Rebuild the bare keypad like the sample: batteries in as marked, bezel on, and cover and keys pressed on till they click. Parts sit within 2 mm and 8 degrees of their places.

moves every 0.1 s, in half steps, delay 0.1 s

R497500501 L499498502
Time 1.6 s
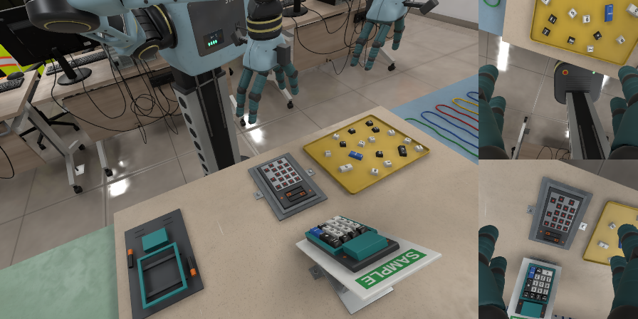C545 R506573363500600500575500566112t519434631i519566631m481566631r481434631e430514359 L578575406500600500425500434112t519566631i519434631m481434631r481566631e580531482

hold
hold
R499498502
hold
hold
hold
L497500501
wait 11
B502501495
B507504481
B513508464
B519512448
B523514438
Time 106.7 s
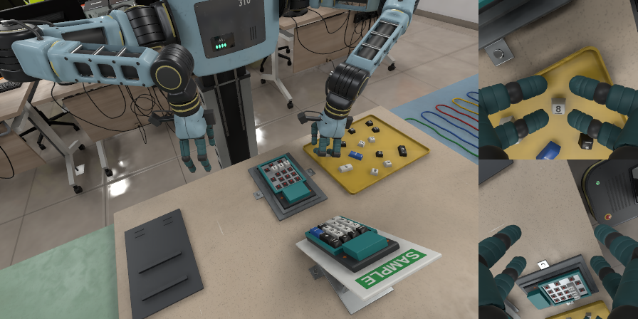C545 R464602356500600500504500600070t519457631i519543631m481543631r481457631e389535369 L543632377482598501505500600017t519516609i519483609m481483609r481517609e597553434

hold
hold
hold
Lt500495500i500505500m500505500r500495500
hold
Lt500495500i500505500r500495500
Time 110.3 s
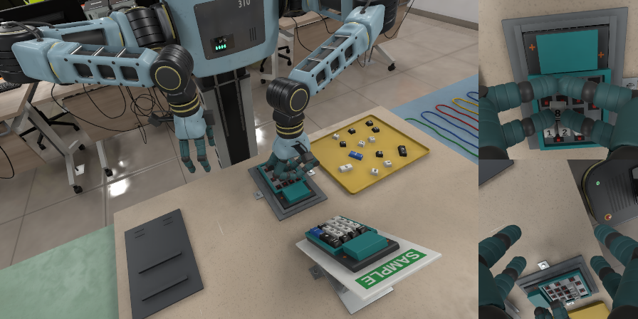C545 R464602356500600500504500600070t519457631i519543631m481543631r481457631e389535369 L518624350506599484406500466000t519506609i519493608m481490609r481510609e570550408

hold
hold
hold
L501502503
L503506503
L503514503
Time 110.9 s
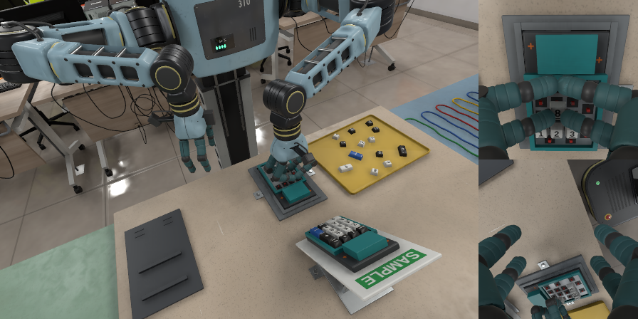C545 R464602356500600500504500600070t519457631i519543631m481543631r481457631e389535369 L518625350507599485407500462000t519506609i519493608m481490609r481510609e570551408

L502520505e496502498
L500526504e494508498
L501528503
L501526503
L501528503
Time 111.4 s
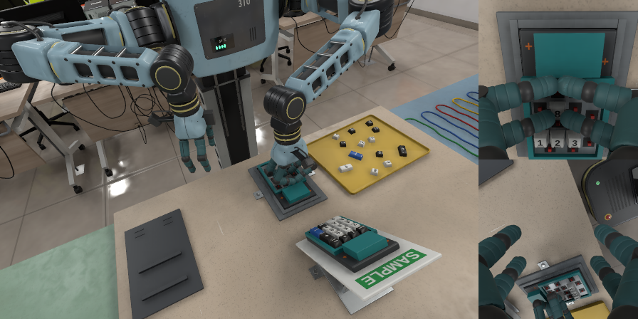C545 R464602357500600500504500600070t519457631i519543631m481543631r481457631e389535369 L518629350507599484407500462000t519506609i519493608m481489608r481510608e569552407

L501528503
hold
hold
L501522503
L501514503
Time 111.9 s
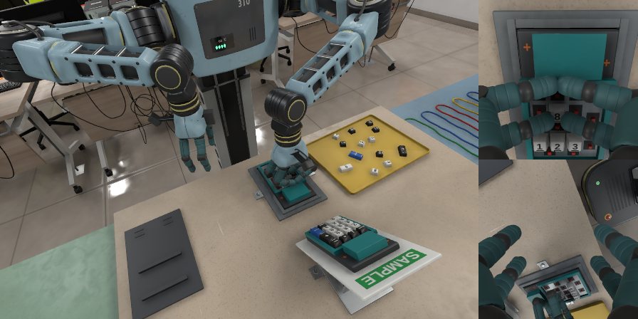C545 R464602357500600500504500600070t519457631i519543631m481543631r481457631e390535369 L518630350506599485407500462000t519506609i519493608m481489605r481510606e569552407

L501506503
L501500503
L501496503
hold
hold
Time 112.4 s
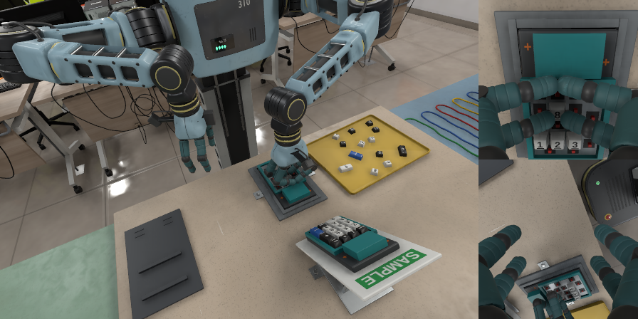C545 R464602356500600500504500600070t519457631i519543631m481543631r481457631e389535369 L518629350506599485407500462000t519506609i519493608m481489608r481510608e569552407

L501500503
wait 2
L501498503t500501499i500500499m500502499r500498499
L501492503t500505500i500496500m500499500r500502500
L505482504t500509500i500492500m500495500r500505500
L511474509t500509501i500492501m500494500r500507500
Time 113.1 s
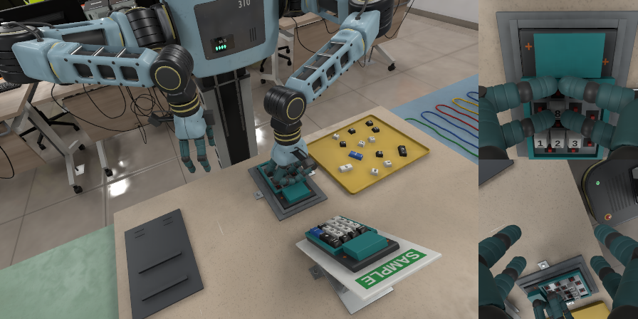C545 R464602356500600500504500600070t519457631i519543631m481543631r481457631e389535369 L518628350507599485407500462005t519511608i519490608m481489609r481511609e569551408

L527478524i500494501
L547486539
L572492556
L592496571500500500500
L603498580
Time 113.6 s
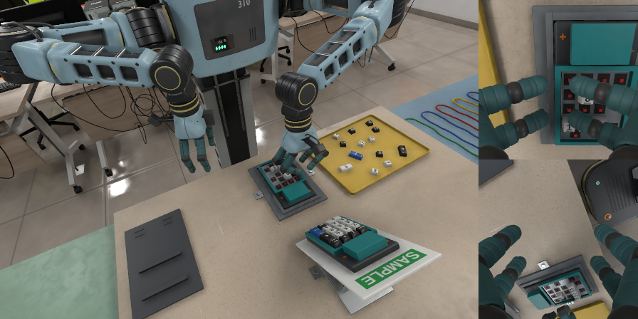C545 R464602356500600500504500600070t519457631i519543631m481543631r481457631e389535369 L529624358507598484407500462016t519517609i519484609m481484609r481517609e581548415

L607500586
L609500587e583484598
L611500588
L611500588
L611502588503502499500
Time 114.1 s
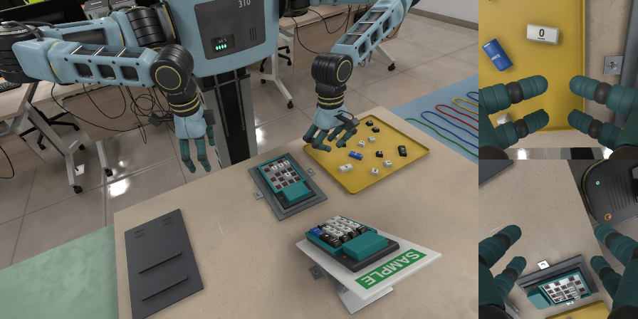C545 R464602356500600500504500600070t519457631i519543631m481543631r481457631e389535369 L550624375506598483407499462017t519517609i519484609m481484609r481517609e596545432

L608504584
L600510581
L582522567
L563534552
L539542531
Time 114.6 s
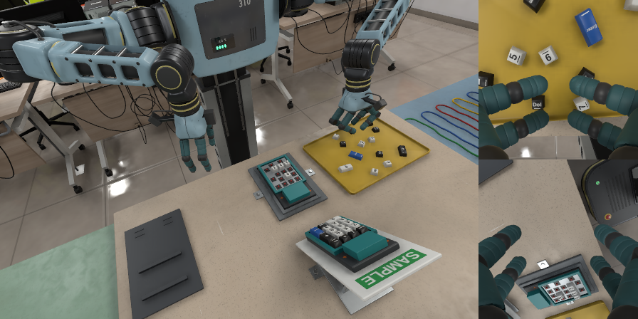C545 R464602357500600500504500600070t519457631i519543631m481543631r481457631e389535369 L572627392506598483407500464017t519517609i519484609m481484609r481517609e607548462

L521542517
L508532508
L502520505
hold
L499502502
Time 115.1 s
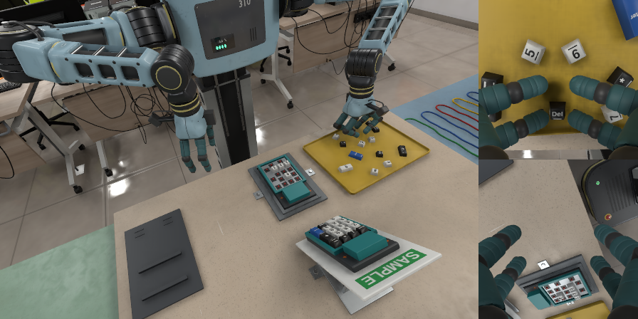C545 R464602356500600500504500600070t519457631i519543631m481543631r481457631e389535369 L574634394507599484407500463017t519517609i519484609m481484609r481517609e607550463

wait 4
L497498501
hold
hold
L498500499
hold
hold
hold
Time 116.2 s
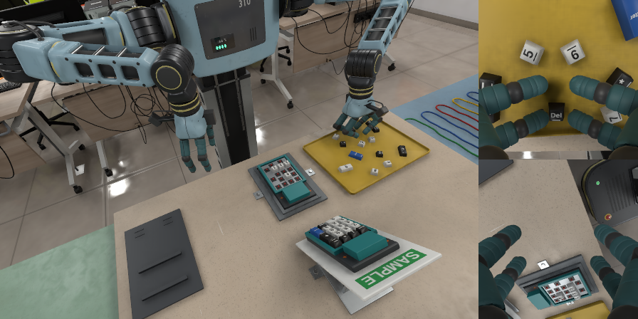C545 R464602356500600500504500600070t519457631i519543631m481543631r481457631e389535369 L574634394507599484407500463017t519517609i519484609m481484609r481517609e607550463

Lt500495500i500505500m500505500r500495500
hold
Lt500495500i500505500
Lt500495500i500505500m500505500r500495500
Lt500495500i500505500m500505500r500495500
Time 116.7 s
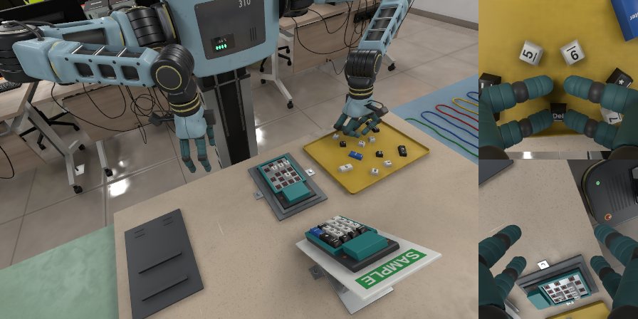C545 R464602356500600500504500600070t519457631i519543631m481543631r481457631e389535369 L574634394507599484407500463005t519511609i519489609m481488609r481512609e607550463

Lt500495500i500505500m500499500r500501500
Lt500495500i500505500m500499500r500501500
L499500502t500499499i500502499m500503498r500497498
L499498502i500501498
L499492502t500499498i500502497m500505498r500495498
L497480501i500502499m500504499
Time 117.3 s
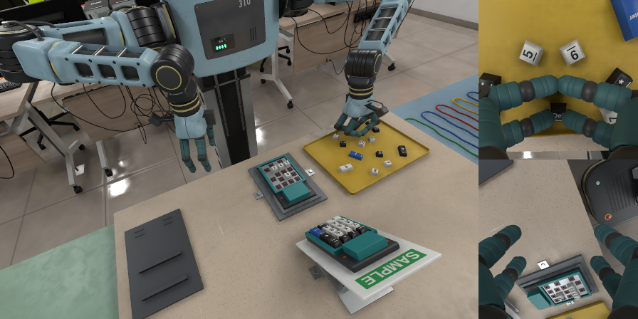C545 R464602356500600500504500600070t519457631i519543631m481543631r481457631e389535369 L574634394507599484407500463000t519507609i519493609m481490609r481511609e607550463

Re503500499 L496464500i500502499e500484504
L488452497
L475452492
L459460483
L445476475
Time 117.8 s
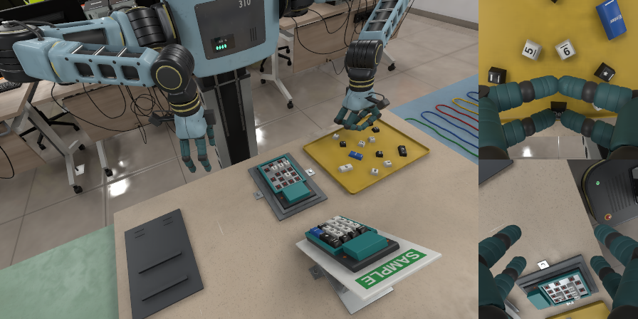C545 R464602357500600500504500600070t519457631i519543631m481543631r481457631e389535369 L572626393507598484407500463000t519506608i519493609m481490610r481510609e607547462

L435488468
L427496467
L423498466
L421498465497498501500e470494416
L421500465
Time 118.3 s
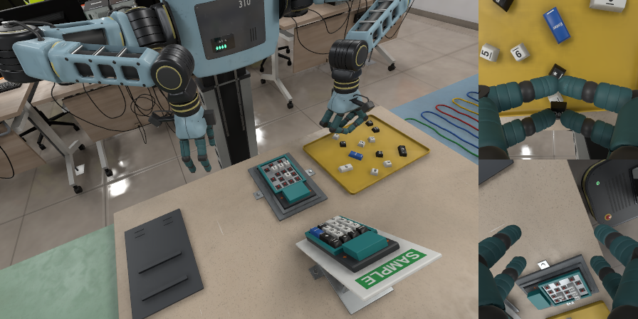C545 R464602356500600500504500600070t519457631i519543631m481543631r481457631e389535369 L557624385507599484407501463000t519506608i519493609m481490610r481510609e603545445

L421500465
L423500466
L423498466
L423498466
L423498466
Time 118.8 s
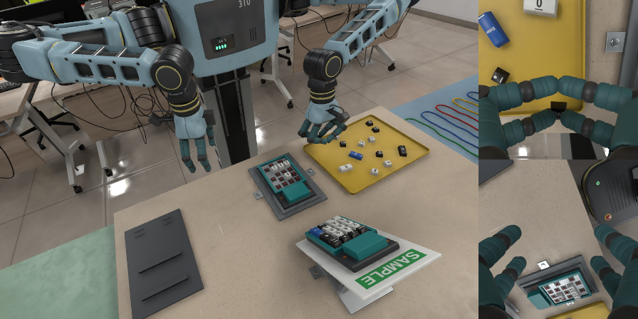C545 R464602356500600500504500600070t519457631i519543631m481543631r481457631e389535369 L541624377507598484407501462000t519506608i519493609m481490610r481510609e594546428

L423498466
L423498466
L423500466e436504441
Re501504498 L423500466
L425500466
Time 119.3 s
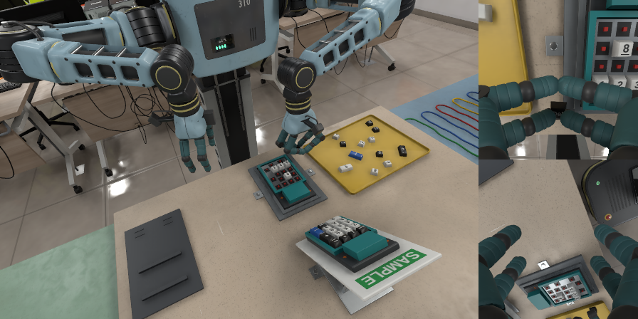C545 R464602356500600500504500600070t519457631i519543631m481543631r481457631e389535369 L524624369507598484407501462000t519506608i519493609m481490610r481510609e581547415

L429500468
L436500471500498500500
L447502478
L463504485
L478502491497500501500
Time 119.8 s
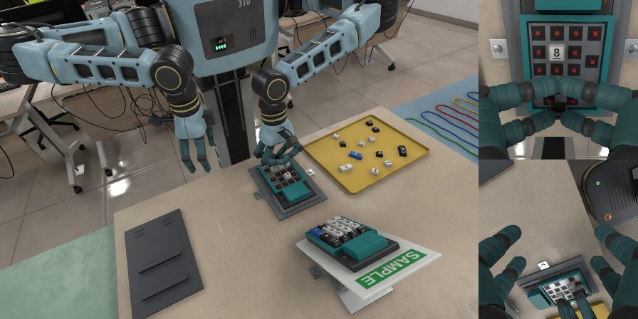C545 R464602356500600500504500600070t519457631i519543631m481543631r481457631e389536369 L510624363508599485408501462000t519506608i519493609m481490610r481510609e569549408

hold
hold
hold
hold
hold
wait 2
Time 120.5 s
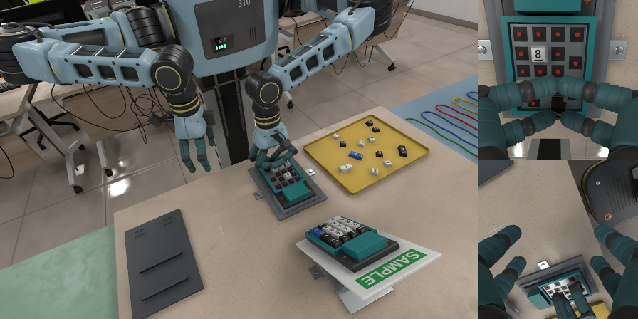C545 R464602356500600500504500600070t519457631i519543631m481543631r481457631e389536369 L508625361507598484408500462000t519506608i519493609m481490610r481510609e568550407

L503498503
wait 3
L501502503
L501506503
L500514504
L500522504
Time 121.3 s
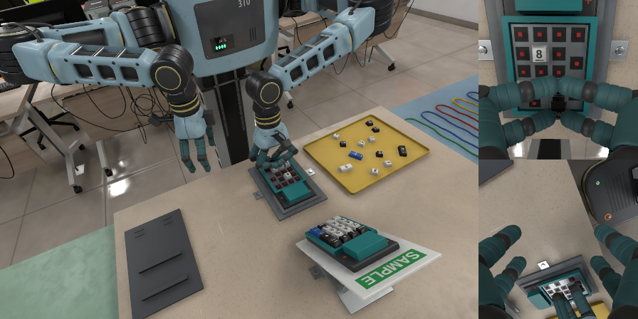C545 R464602356500600500504500600070t519457631i519543631m481543631r481457631e389536369 L508625361507598484408500462000t519506608i519493609m481490610r481510609e568550407

L501526503
L501528503
L501526503r500497499
L502528501
L501526503
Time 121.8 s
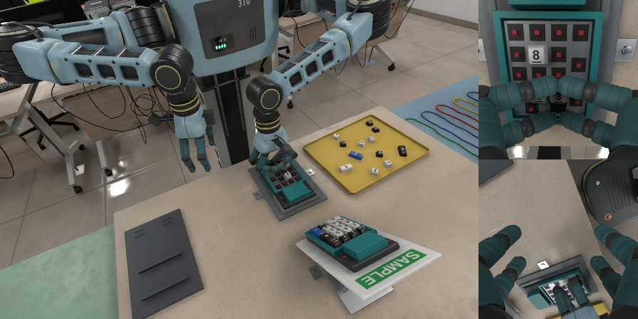C545 R464602357500600500504500600070t519457631i519543631m481543631r481457631e389536369 L508629362507598484408500462000t519506608i519493609m481490607r481510607e568552407

L503526503
Li500501499
L503522503
L503514503
L503506503
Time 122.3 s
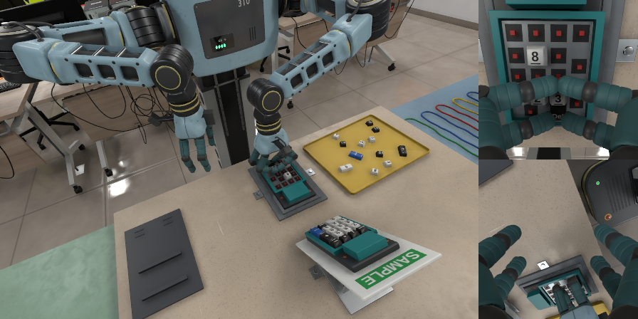C545 R464602357500600500504500600070t519457631i519543631m481543631r481457631e389536369 L508629362506599485408500462000t519506608i519493609m481490606r481510606e568553407

L501500503i500502499
L501496503
hold
hold
hold
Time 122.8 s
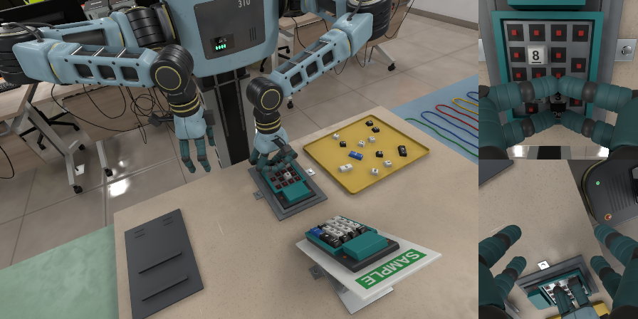C545 R464602356500600500504500600070t519457631i519543631m481543631r481457631e389536369 L508629362507599484408500462000t519506608i519493608m481490609r481510609e568552407

hold
L501496503t500501500i500500499m500503499r500497499
L503492503t500505500i500496500m500499499r500501499
L507482505498498499500t500508501i500492501m500495500r500505500
L514476508498496499500t500509501i500491501m500493500r500506500
L532478518500492500500t500506500
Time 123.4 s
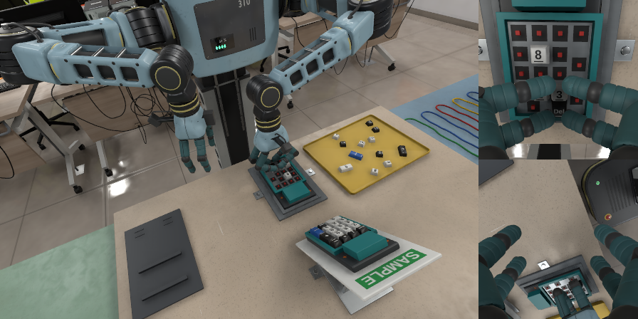C545 R464602356500600500504500600070t519457631i519543631m481543631r481457631e389536369 L509626362507598484408500461010t519514609i519487609m481487609r481513609e569550408

L555486530500488500500m500497500r500503500
Re503498499 L584492544500482500500e569482542
L605496555500478500500e586482560
L619498563502474501500e589482572
L624500567502472501500
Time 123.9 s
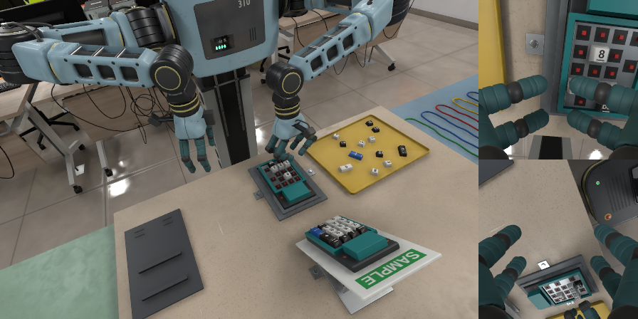C545 R464602356500600500504500600070t519457631i519543631m481543631r481457631e389535369 L526624371509598484414499449017t519516609i519484609m481484609r481516609e584547417

L627500570503472499500
L627502570503472499500
L624504567501472498500
L616510564501474498500
L595522553501478498500
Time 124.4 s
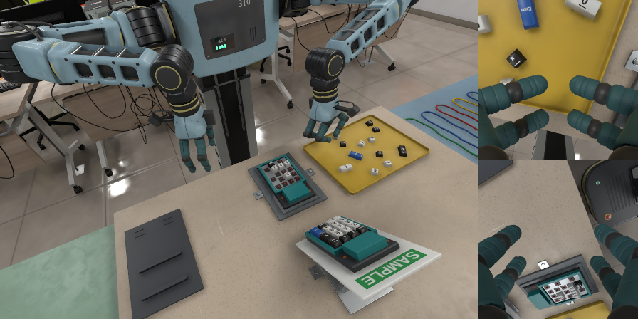C545 R464602356500600500504500600070t519457631i519543631m481543631r481457631e389535369 L550625383511598486425499434017t519516609i519483609m481484609r481516609e598546435

L574534542503484499500
L544542525503490499500
L524542515
L508530506
L503520503
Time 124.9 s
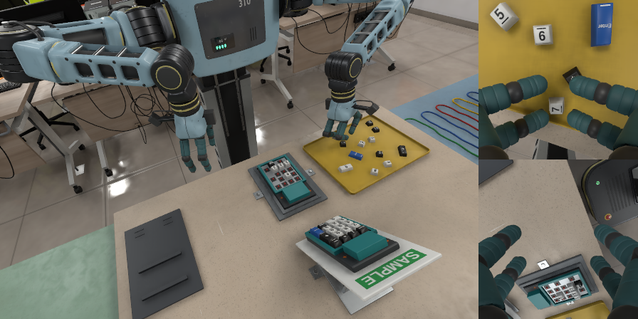C545 R464602356500600500504500600070t519457631i519543631m481543631r481457631e389535369 L563633390513599488431500428017t519516609i519483609m481484609r481516609e604549449

hold
hold
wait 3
L497500501
hold
hold
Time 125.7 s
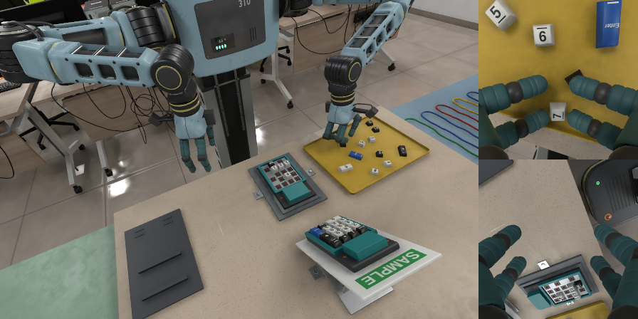C545 R464602356500600500504500600070t519457631i519543631m481543631r481457631e389535369 L563634390513598488431500428017t519516609i519483609m481484609r481516609e604550448

hold
Lt500495500i500505500m500505500r500495500
hold
Lt500495500i500505500m500505500r500495500
Lt500495500i500505500m500505500r500495500
Lt500495500i500505500m500501500r500497500
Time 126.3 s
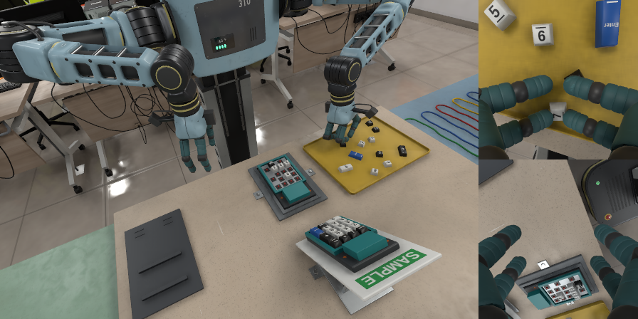C545 R464602356500600500504500600070t519457631i519543631m481543631r481457631e389535369 L563634390513598488431500428006t519511609i519489609m481488609r481512609e604550448

Lt500495500i500505500m500499500r500501500
Lt500495500i500505499
Lt500499499i500502498m500504498r500496498
L499498502t500500498i500503497m500506497r500494497
L499494502t500500499i500502498m500505498r500495498
L499486502
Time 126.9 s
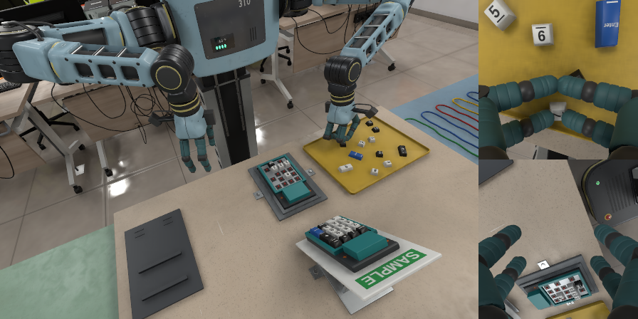C545 R464602356500600500504500600070t519457631i519543631m481543631r481457631e389535369 L563634390513598488431500428000t519507608i519493608m481490609r481510609e604550448

Re503500499 L496470498500502500500e500482500
L493454495500508500500
L482450486500520500500
L471456475500536500500
L455470462500552500500
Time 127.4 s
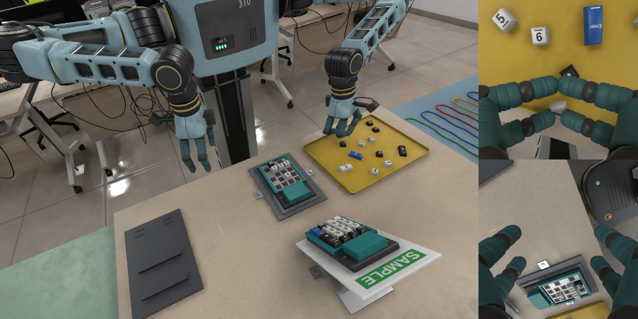C545 R464602356500600500504500600070t519457631i519543631m481543631r481457631e389535369 L561626389512598487426500432000t519507608i519493609m481490609r481510609e604546447

L444484453500566500500
L437494448500576500500
L434498446499580502500e469494439
L431500447499582502500
L431500447497582501500
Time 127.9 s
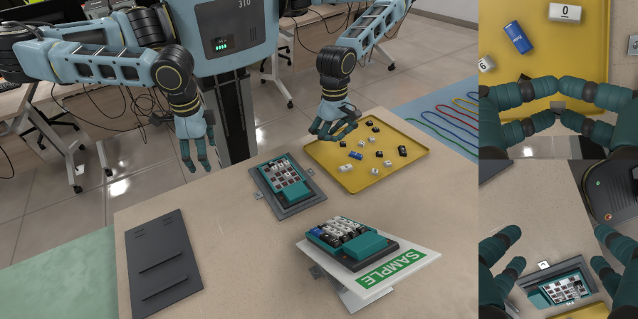C545 R464602356500600500504500600070t519457631i519543631m481543631r481457631e389536369 L549624378504599484403501477000t519507608i519493609m481490609r481510609e598544435

L430498449497582501500
L431498452499582502500
L431498454499582502500
L432500454499582502500
L432498456497582501500
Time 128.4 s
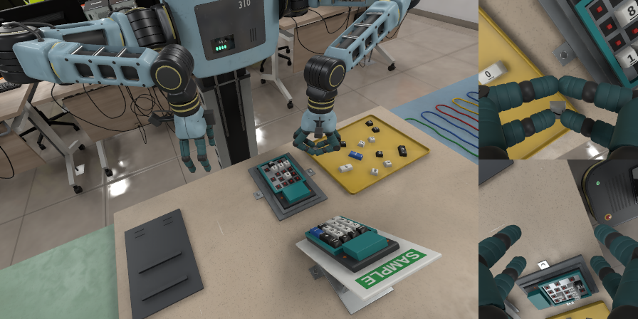C545 R464602356500600500504500600070t519457631i519543631m481543631r481457631e389536369 L534624367494599485407500537000t519507608i519493609m481490609r481510609e590546423

L433500459497582501500
L436500460497580501500
L441502464499576502500e451514458
L451502471499564502500e455510464
L462502477499550502500
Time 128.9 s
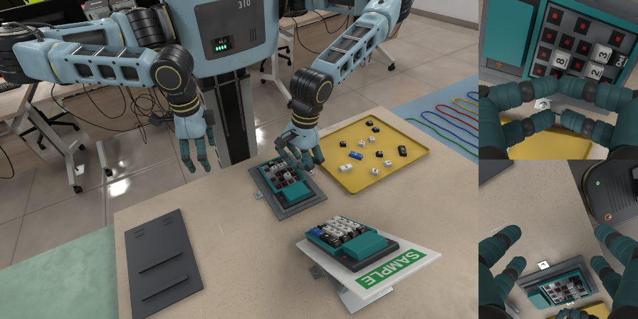C545 R464602356500600500504500600070t519457631i519543631m481543631r481457631e389536369 L521624358487599490440500580000t519507608i519493609m481490609r481510609e581548415

L476502485497532501500
L488502493497520501500
hold
L499500502
hold
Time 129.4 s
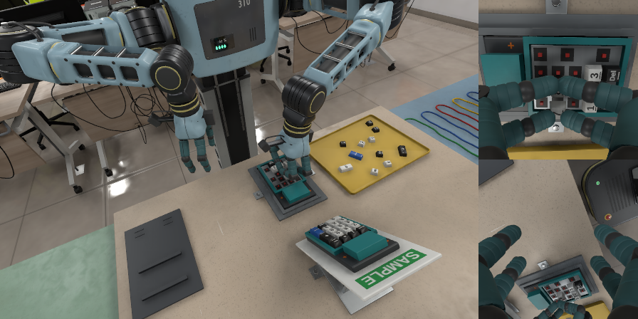C545 R464602356500600500504500600070t519457631i519543631m481543631r481457631e389535369 L515625355484598493462500592000t519507608i519493609m481490609r481510609e576550411

hold
L501502503
L503504503
L505512504
L505520504
L503526503500502500500
